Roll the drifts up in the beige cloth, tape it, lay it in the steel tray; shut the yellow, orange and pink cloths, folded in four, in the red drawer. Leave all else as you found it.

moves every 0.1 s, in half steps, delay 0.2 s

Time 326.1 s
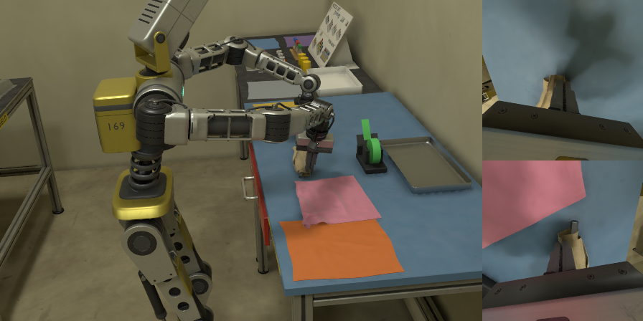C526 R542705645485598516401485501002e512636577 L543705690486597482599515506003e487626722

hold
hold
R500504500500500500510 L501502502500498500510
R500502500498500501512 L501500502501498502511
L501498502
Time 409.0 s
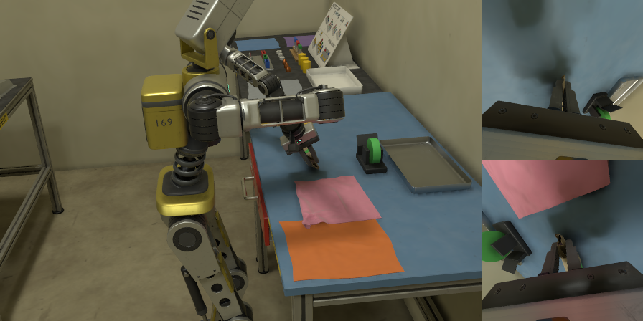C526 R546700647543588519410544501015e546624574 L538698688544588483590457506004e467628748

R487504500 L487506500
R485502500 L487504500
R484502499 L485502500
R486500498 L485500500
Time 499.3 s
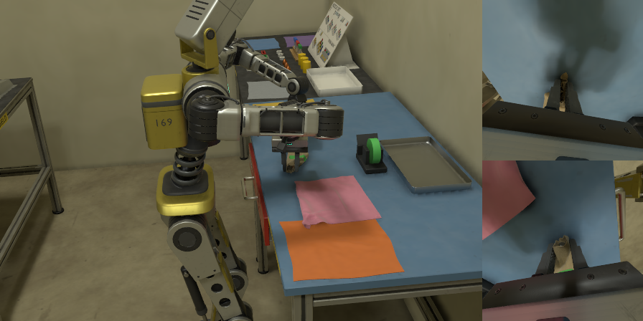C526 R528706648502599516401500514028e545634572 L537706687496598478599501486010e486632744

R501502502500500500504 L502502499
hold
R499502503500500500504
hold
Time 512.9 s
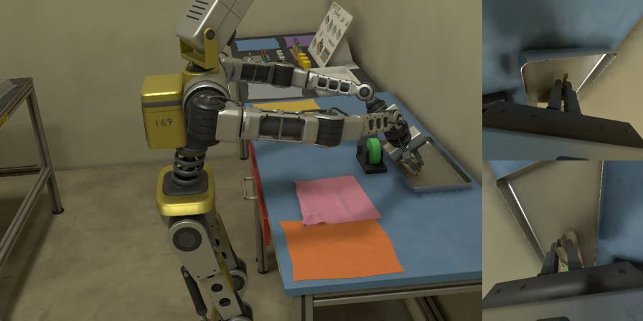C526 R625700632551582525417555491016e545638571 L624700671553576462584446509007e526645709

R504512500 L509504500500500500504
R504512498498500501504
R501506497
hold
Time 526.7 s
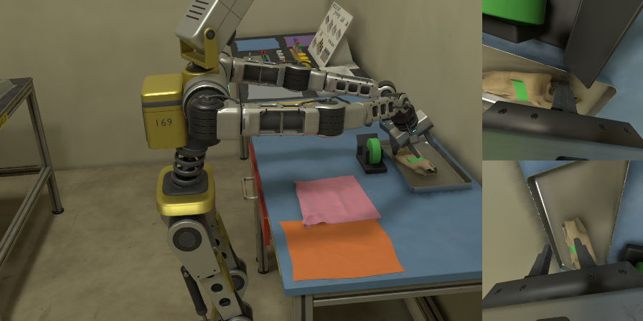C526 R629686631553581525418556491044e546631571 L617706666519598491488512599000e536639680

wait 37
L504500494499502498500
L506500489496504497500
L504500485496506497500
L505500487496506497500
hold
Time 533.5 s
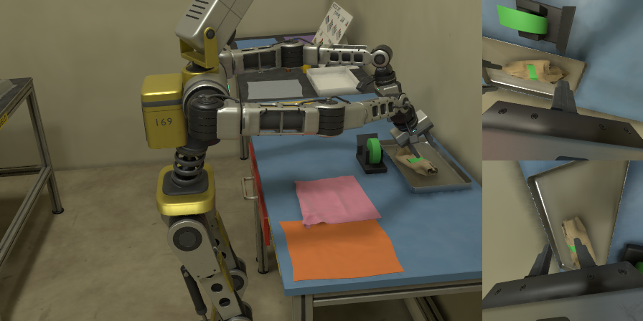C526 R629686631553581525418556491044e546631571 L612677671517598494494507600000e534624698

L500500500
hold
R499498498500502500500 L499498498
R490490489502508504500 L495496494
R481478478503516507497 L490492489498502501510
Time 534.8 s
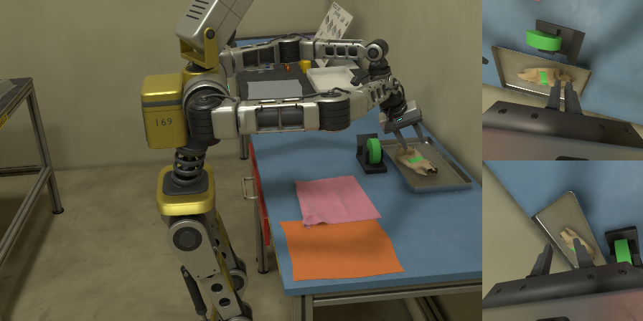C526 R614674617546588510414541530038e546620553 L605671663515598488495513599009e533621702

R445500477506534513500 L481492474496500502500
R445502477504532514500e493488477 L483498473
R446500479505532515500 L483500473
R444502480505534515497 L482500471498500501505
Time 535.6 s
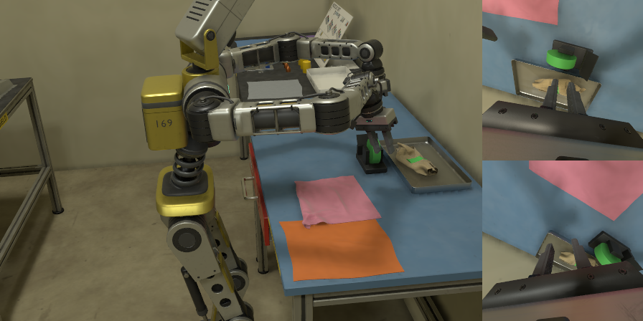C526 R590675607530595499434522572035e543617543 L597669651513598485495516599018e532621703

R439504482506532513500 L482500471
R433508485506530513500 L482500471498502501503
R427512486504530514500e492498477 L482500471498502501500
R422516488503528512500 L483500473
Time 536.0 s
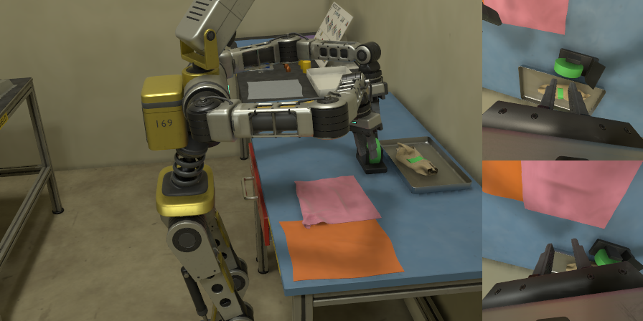C526 R578676604521598497449514585035e542618539 L594669646512598483495517598026e533621702

R419516492503526512500 L483500473496500502500
R418516490505528511500 L482500471496500502505
R419516492506528513500 L482500471
R421518491506528513500 L483500473498500501500
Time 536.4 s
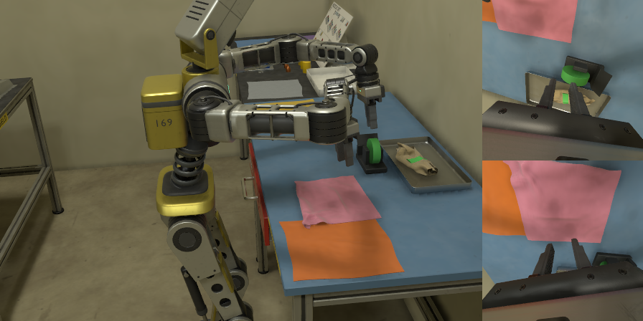C526 R559679601511599497469506595035e540619532 L589669639511598481495519598031e533622700

R426516493503526512500 L484500475
R433514494502522510500 L485500476498500501503
R449510495503516507500 L489500481e502496495
R463506495503512505500 L492500488498500501500e501494497
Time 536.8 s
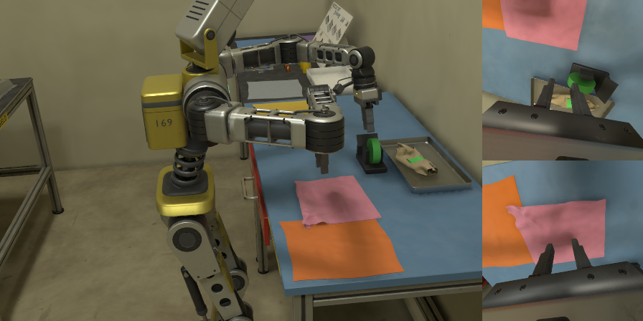C526 R543683599503600499487502599035e538622528 L586669633510597480495520598034e534622699

R481504498 L495500494
hold
hold
R500500500
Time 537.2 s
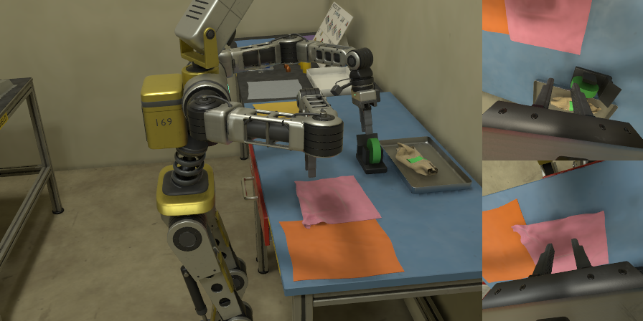C526 R538684599500600500493500600035e537623527 L584669631510597479495521598034e534621698

L500502500501502502500
R503502496500492500500 L496506500503508501500
R507504492500482500500 L486510498502516499500
R510506489502474499500 L477514498504524498500
R513508485502468499500 L475516498504530498500
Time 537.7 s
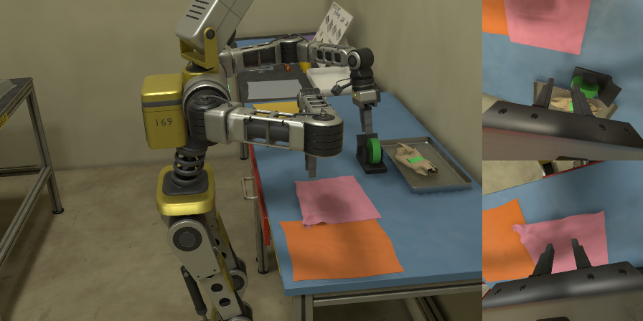C526 R539684598500600500488500599035e537623526 L584670631509598480499520598034e534622699

R513508485502464499500 L472518497505534497500
R514508487500464500500e492496488 L471520496505534497500
R514508487500464500500 L471520496505534497500
R515506484502464499500 L472520497504532498500
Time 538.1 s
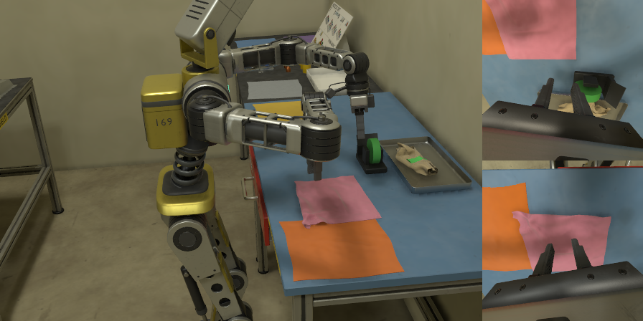C526 R541685595501600501465499594035e535624523 L578673631506598481521517596034e534624700

R515508484502464499500 L472518497504532498500
R513508485501464497500 L472518497505532497500
R513508485499464498500 L472518497505534497500e499500503
R513508485500464500500 L472518497505534497500e500500500
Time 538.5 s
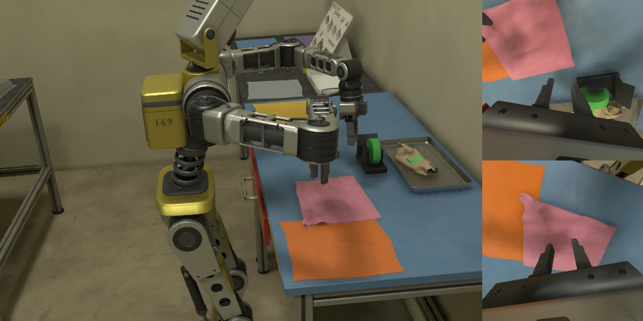C526 R545687592501600502441499581035e533624520 L572677630504599483545513589034e533625701

R513508485502464499500 L474518497504532498500e500504500
R513508485502464499497 L474520497504532498500e500506500
R514508487502466499500 L472520497505532497500
R514508487502466499500 L472518497505532497500
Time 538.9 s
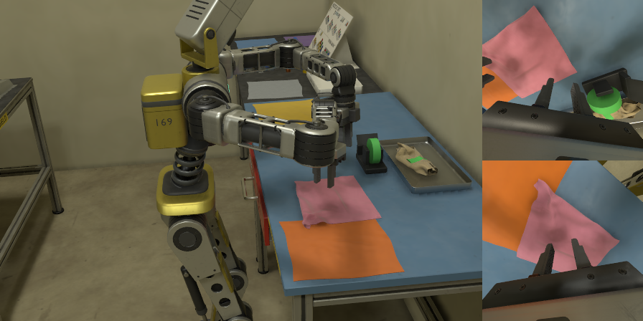C526 R547688589501600503424499565035e531624518 L567681629502599486563510577034e533626701

R513508485501464497500 L472518497505532497500
R513508485499464498500 L472518497505534497500
R515506484500464500500 L472518497504534498500
R515508484502464499500e494494492 L474518497504532498497
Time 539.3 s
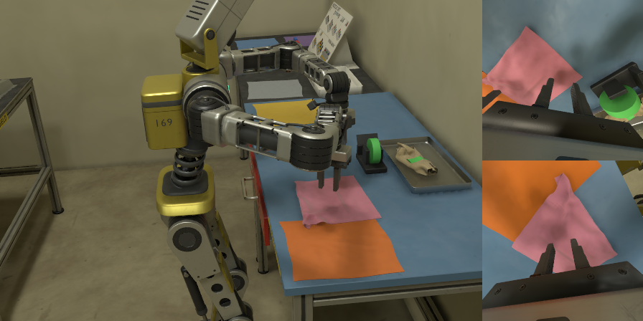C526 R550690586501600504408499540032e529626515 L560685629501599490582505558034e533627701

R513508485502464499500 L474520497505532497497
R514506487501464497500 L472520497505532497497
R514506487502464499500 L475522498504532498500e501500497
R513512485500466500500 L477526498504530498500
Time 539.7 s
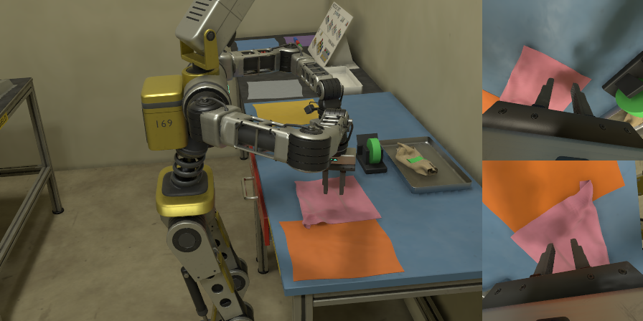C526 R553692583500600505401499514032e528625513 L555689628501600493593502536034e533629700

R509526487500474500500 L480536496504522498500
R507540490500482500500 L486544498503514501500
R505540496500488500500 L491540500500508500500
R504532498499492498500 L495530498498506501500
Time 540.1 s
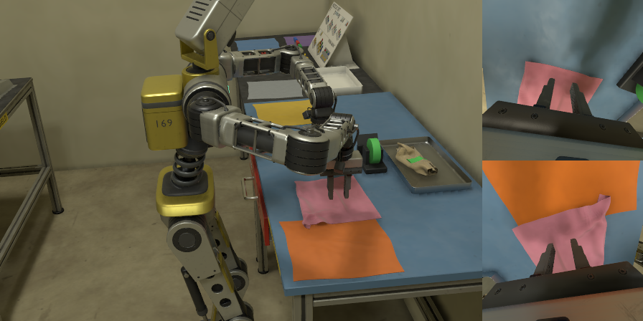C526 R556696580499600505400500492032e527627513 L550696627501600496598500517031e533632699

R501516497499496498500 L497516499
hold
R500500500
hold
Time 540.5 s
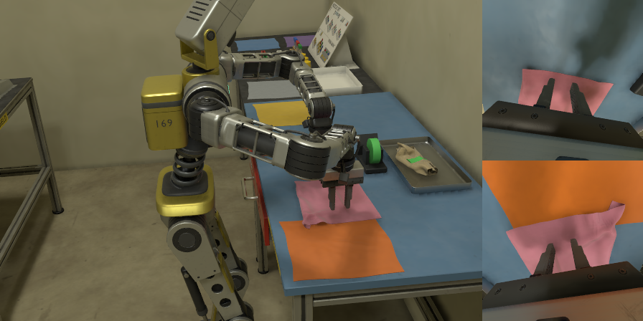C526 R556702579499600505401500486032e527629513 L549702627500600495599501514031e533634699

R503500501 L503500501
R512498501 L513498500
R525496502500500500497 L526498503500500500497
R539494504 L537496505
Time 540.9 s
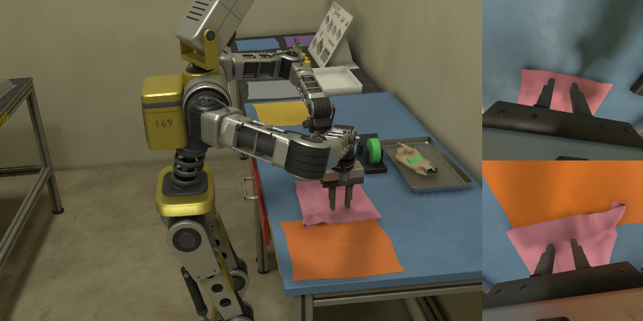C526 R557702579500600505401500486032e527629513 L549702627500600495599501514031e533634699

R546494505 L546496505
R549498506 L551498505
R550502503500500500497 L551500505
R550508503 L551506505
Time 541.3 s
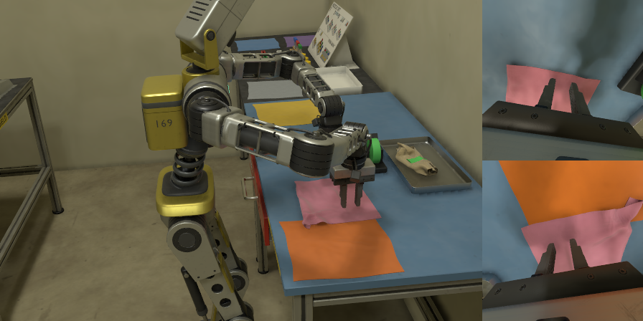C526 R565701580499600505401500486029e530629516 L558701628500600495599501514028e534634698

R546514505e516504525 L548512504502500499497
R537514505e515500524 L539514504
R528510503 L528510503499500498500
R513506500 L512506503
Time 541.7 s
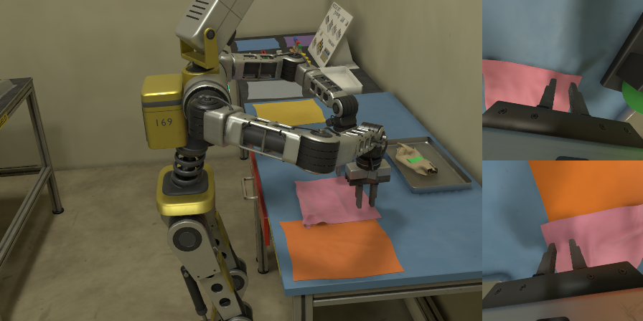C526 R576703581499600505401500486026e535630523 L569703629500600496599501514025e535634693

L504500500
R500500500
hold
R500502500
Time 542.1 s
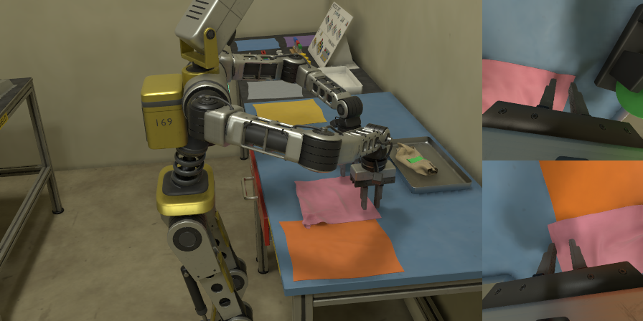C526 R578704581499600505401500486026e535630524 L571703630500600495599500514025e535635693

R500506500 L500506500
R500514500 L502514499
R501516502 L502518499
R503516501 L501516502
R502510499 L501508502
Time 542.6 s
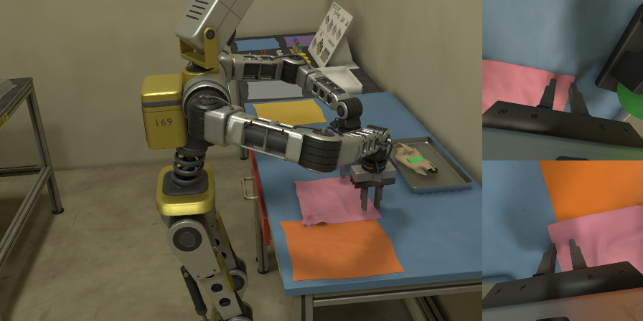C526 R578706581499600505401500486026e535632524 L571705629500600495599500514025e535637693

R499504498500500500497
hold
hold
hold
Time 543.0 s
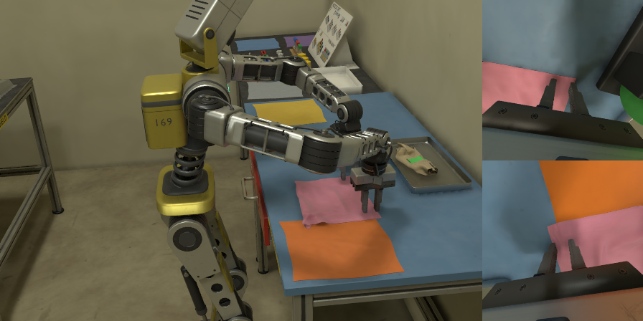C526 R578707582500600505401500486023e535632524 L571707630500600495599500514025e535637693

hold
R499504498500500500496 L500502500500500500493
hold
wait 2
R500504500501500502494 L500502500500500500494
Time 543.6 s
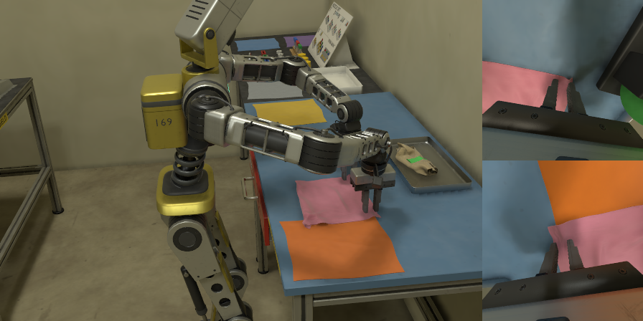C526 R578707582500600505401501486019e535632524 L571707630500600495599500514018e535637693

hold
hold
hold
R499504498500500500495 L500502500500500500496
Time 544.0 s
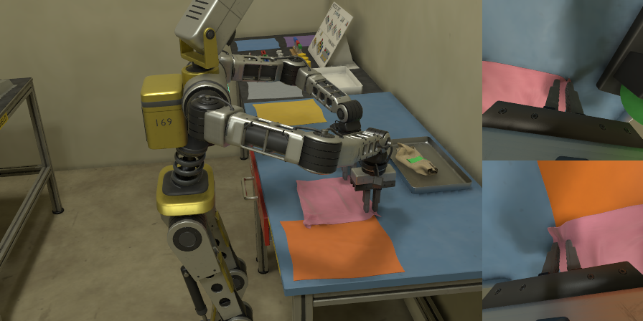C526 R578707582499600505401500486014e535632524 L571707630501600495599500514013e535637693

hold
hold
hold
R499504498500500500497 L500502500500500500497
hold
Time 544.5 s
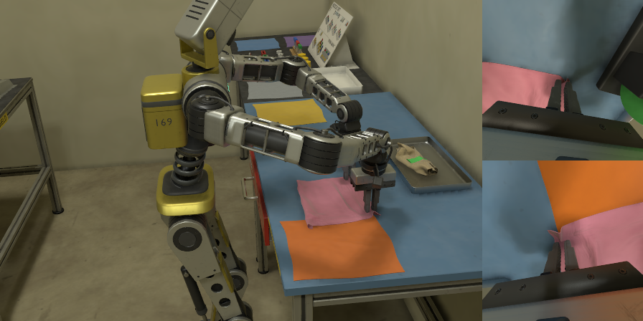C526 R578707582499600505401500486009e535632524 L571707630501600495599500514008e535637693

L501504502501500502504
hold
L501502502500500500495
hold
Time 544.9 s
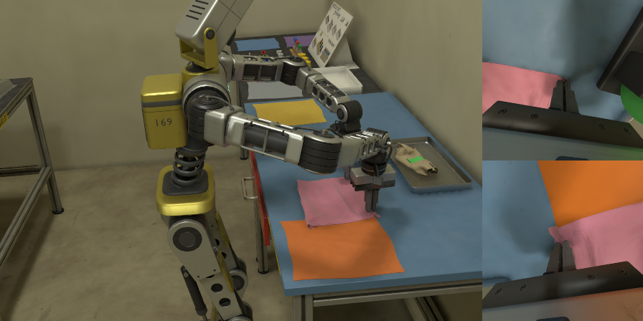C526 R578707582500600506401501486003e535632524 L571707629500600495599500514002e535637692

hold
hold
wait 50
R499490498 L501488502
R499474498 L499472503
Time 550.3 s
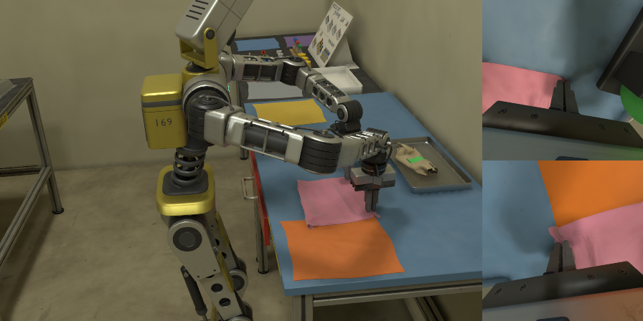C526 R578707582500600506401501486003e535632524 L571707629501600495599500514002e535637693

R499456503500502500500 L499454503500502500500
R498446505500502500495 L499446503e504466505
R498442505500502500500 L500442504
R498442505 L501442506500502500500
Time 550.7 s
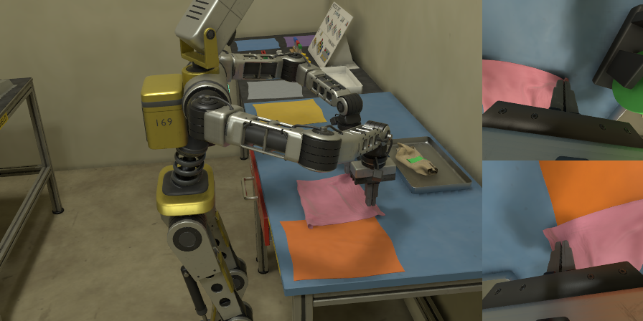C526 R578698582500600505401500487000e535629523 L571698630501600495599500513002e535632694

R497460504500502500500 L499460503
R499484503 L500484500
hold
hold
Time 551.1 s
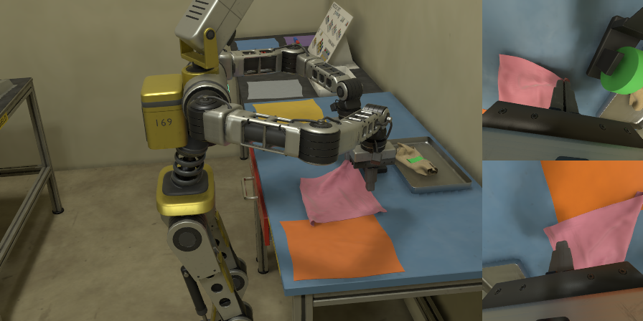C526 R577690583500600505401501488000e535625523 L571690631501600495599500512002e535628696

R500500500
R500504500500500500510
R504512498500498500509
R506522499498498501513
R509528500498498501500
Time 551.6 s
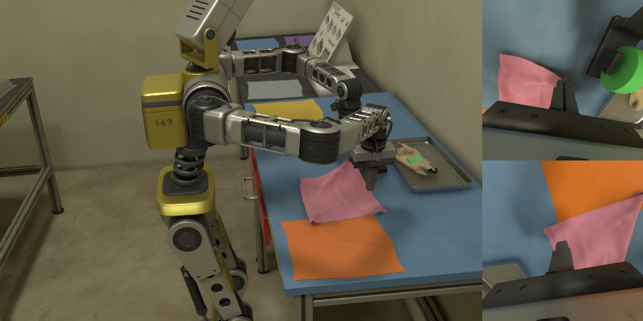C526 R578691583500600505401500488009e535626523 L571690631501600495599500512002e535628696

R511530499498496501527
R511532499497496499500
R509532500497496499503
R509532500
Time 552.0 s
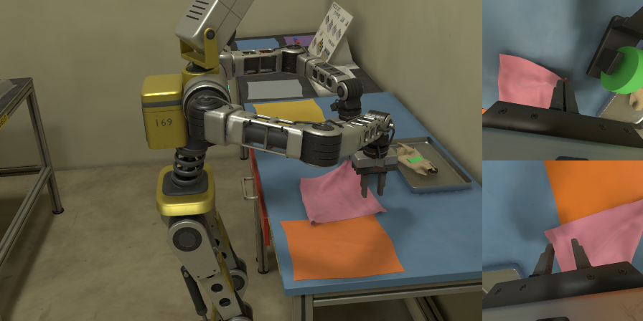C526 R580696583499600504401500486035e536629525 L571690631501600495599500512002e535628696

R507528501500498500500
R504522498500498500500
R502514499
hold
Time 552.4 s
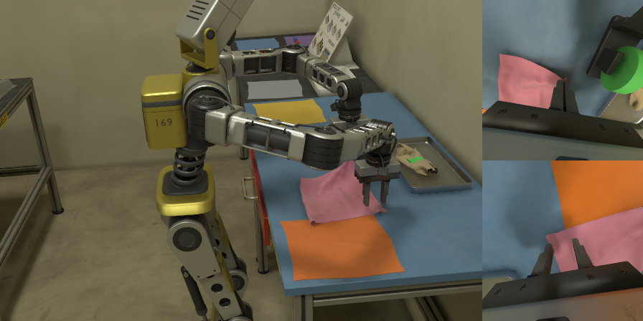C526 R581703583499600503401500483038e537632527 L571690631501600495599500512002e535628696

R500502500500498500500
hold
hold
R500506500
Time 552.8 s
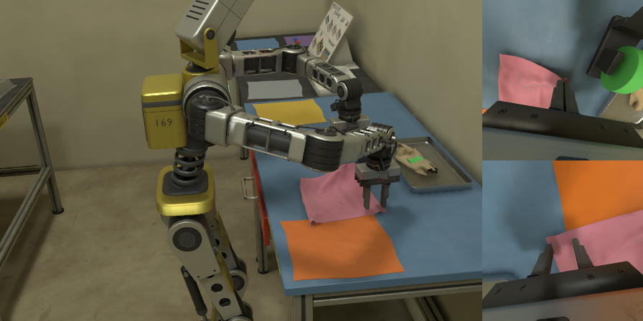C526 R581704583499600503402500482038e537632527 L571690631501600495599500512002e535628696

R500512500
R500514500
R500512500
R500508500
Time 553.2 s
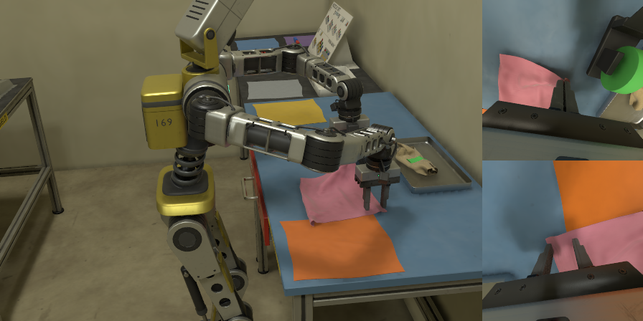C526 R581705583499600503402500482038e537633527 L571690631501600495599500512002e535628696

hold
hold
R498504501500500500494
hold
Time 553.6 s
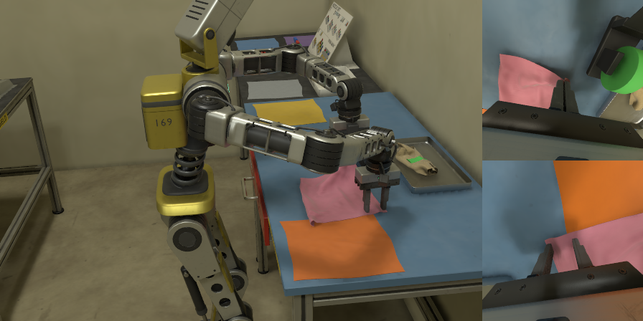C526 R581707583499600503402500482038e537634527 L571690631501600495599500512002e535628696

hold
R500504500
R500504500501500502495
hold
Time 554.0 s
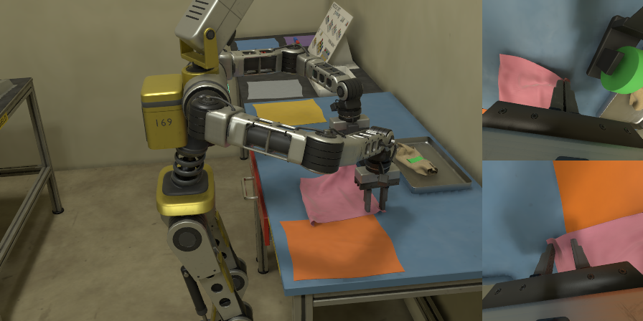C526 R581707583500600503402500482032e537634527 L571690631501600495599500512002e535628696

R500504500500500500500
hold
R498504501500500500495
hold
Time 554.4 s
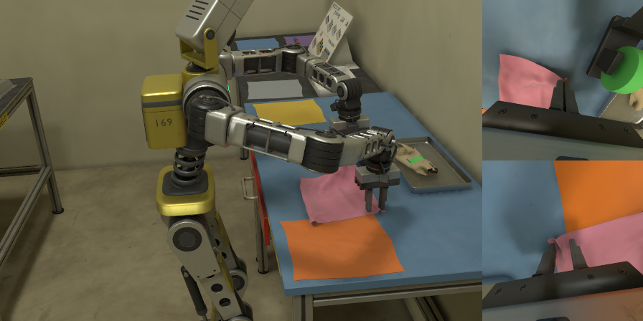C526 R582707583500600503402500483027e537634528 L571690631501600495599500512002e535628696

hold
hold
R499504498500500500495
hold
hold
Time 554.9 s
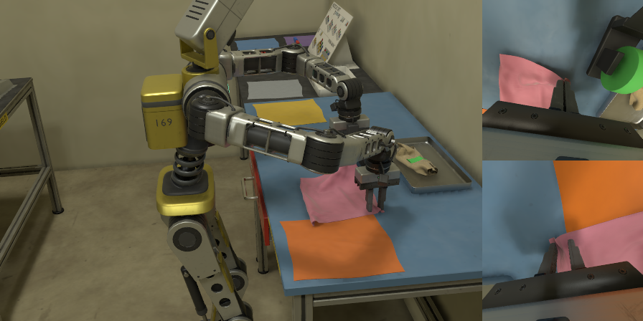C526 R581707583500600503402500483017e537634527 L571690631501600495599500512002e535628696

hold
R500504500501500502495
hold
hold
hold
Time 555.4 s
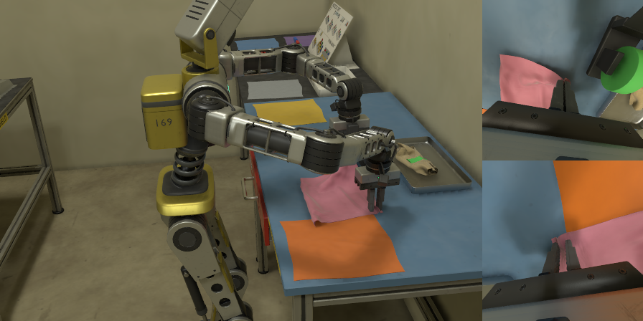C526 R581707583499600504402500483013e537634527 L571690631501600495599500512002e535628696

R499504498500500500496
hold
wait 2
R498504501500500500497
hold
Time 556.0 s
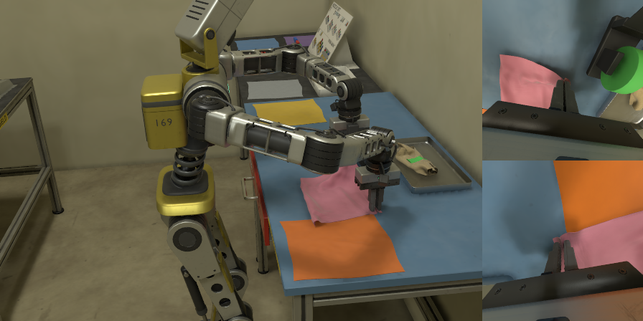C526 R582707583500600504402500483008e537634527 L571690631501600495599500512002e535628696

R499504498500500500504
hold
R500504500500500500495
L500500500
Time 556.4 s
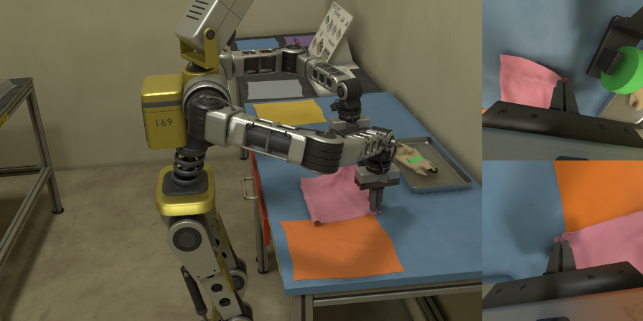C526 R581707583500600504402501482004e537634527 L571690631501600495599500512002e535628696

hold
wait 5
R499492498 L501498502500498500500
R496478497 L502494504
R496462497e498478492 L501490506500496500500
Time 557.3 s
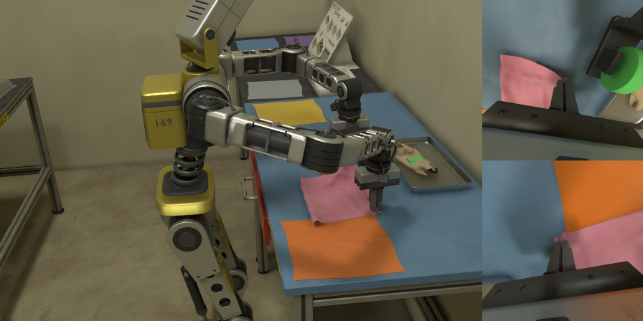C526 R581706583500600503402500482003e537633527 L571690631501600495599500513002e535628696

R496454497e498472492 L499490507500496500500
R498452496 L500490509500496500500
R498452496 L502488508500496500500
R496450497501502502500 L503480507
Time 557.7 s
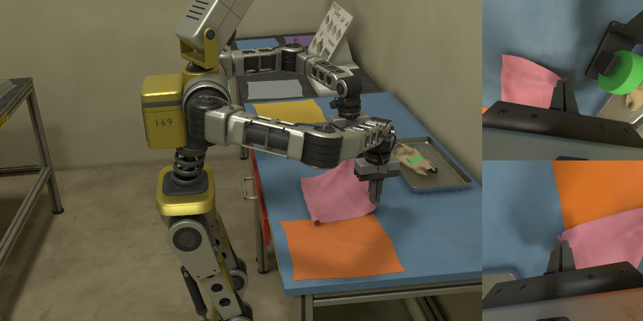C526 R581698582500600504402501482003e536630526 L571688632501600495599500515002e535627697

R496450500 L501472506
R495450503501504502500 L501466506500502500500
R495452503500504500500 L502464508500504500500
R496452502500504500500 L502462508
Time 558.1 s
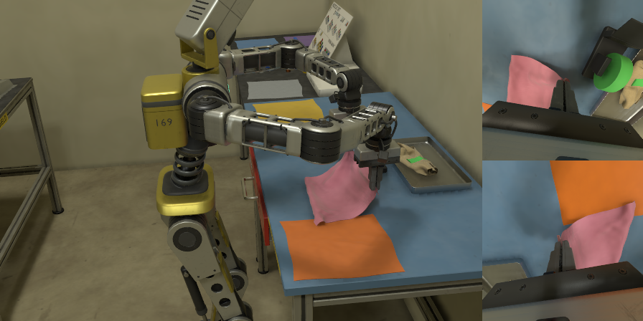C526 R580688582499600504401500484003e535625524 L571683634501600495599500516002e534625698

R496452502 L502462508500504500500
R495450504503504501500e496472497 L501462506
R495450503 L501460506500504500500
R496450502502504499500 L501458506
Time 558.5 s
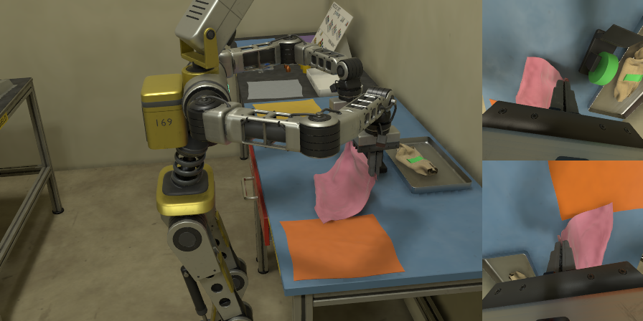C526 R579676582499600505401500487003e535620523 L572674636501600495599500513002e533621700

R497452504 L503454505498502501500
R498452505503502501500 L503454505498502501500e495474504
R498452505503502501500 L503452505498502501500e494470505
R497450504503504501500 L502452504497502499500
